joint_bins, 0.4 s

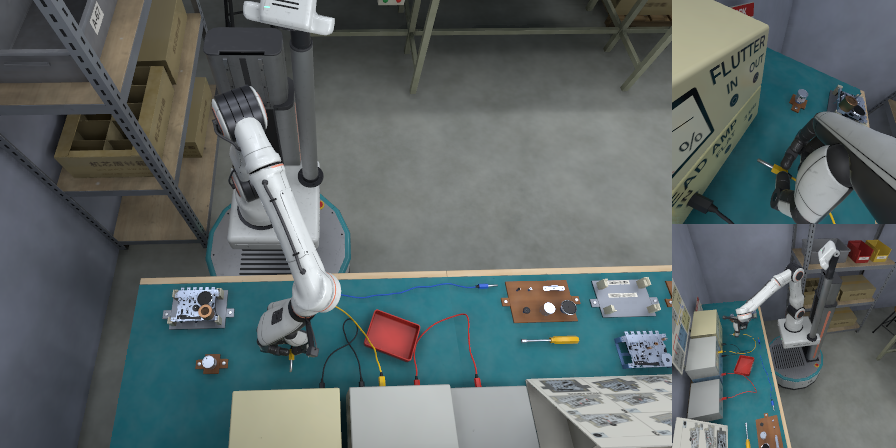R joints -26 4 114 -51 77 113, 546 124 32, 24 23 -94, 1 -97 -24, 0, tips 25 52 155, 26 78 157, 9 63 92, -14 60 82, -31 58 75. Torso joints 304. Base. Camera 731 223 1164, -44 1 -90, 1 100 1

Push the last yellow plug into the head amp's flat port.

128 127 131 129 121 126 0 128 124 130 128 131 130 128 129 126 128 129 126 127 129 126 128 128 128 128
